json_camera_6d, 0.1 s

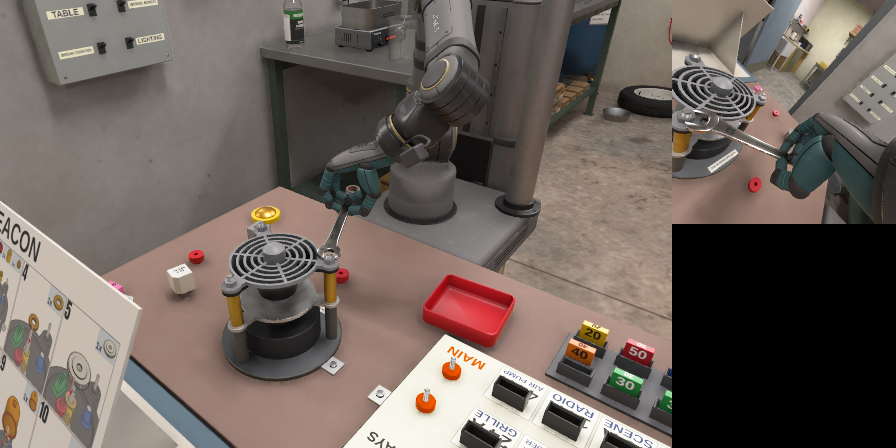R 10 -12 674, -14 90 42, -89 -30 35, 0, tips 12 28 90, 16 46 91, 5 27 69. Base. Camera 470, -2 -85 -52
{"arm": {"position": [0.010, -0.012, 0.674], "rotation": [-0.439, 0.323, -0.839, -0.887, -0.303, 0.348], "gripper": 0.000, "thumb": [0.012, 0.028, 0.090], "index": [0.016, 0.046, 0.091], "middle": [0.005, 0.027, 0.069]}, "base": [0.000, 0.000, 0.000]}

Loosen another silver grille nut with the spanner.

{"arm": {"position": [0.010, -0.014, 0.676], "rotation": [-0.439, 0.323, -0.838, -0.887, -0.303, 0.348], "gripper": 0.000, "thumb": [0.018, 0.049, 0.077], "index": [0.020, 0.028, 0.076], "middle": [0.005, 0.028, 0.069]}, "base": [0.000, 0.000, 0.000]}
